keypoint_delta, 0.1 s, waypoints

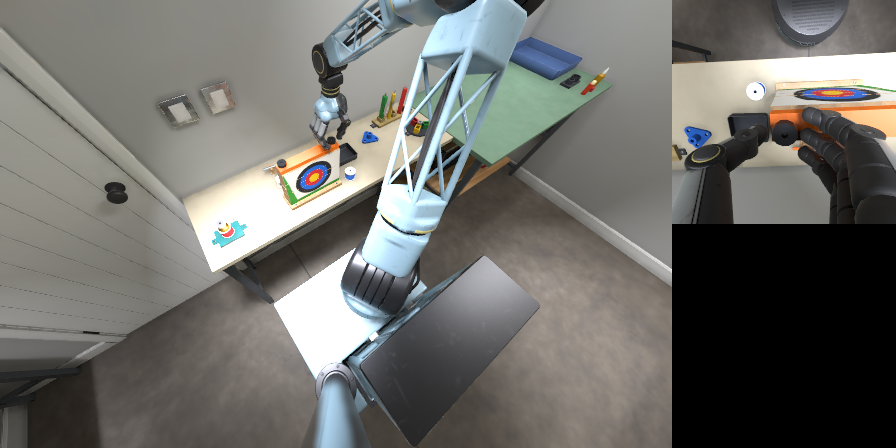R -17 604 740, 0 100 0, -88 0 -48, 44, tips 0 -34 176, 30 32 178, 0 32 178, -30 32 178. Base. Camera 864, 0 87 49, 100 0 0

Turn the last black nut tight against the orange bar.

R500501499472499532526499469t500500500i500500500m500500500r500500500 B500500500
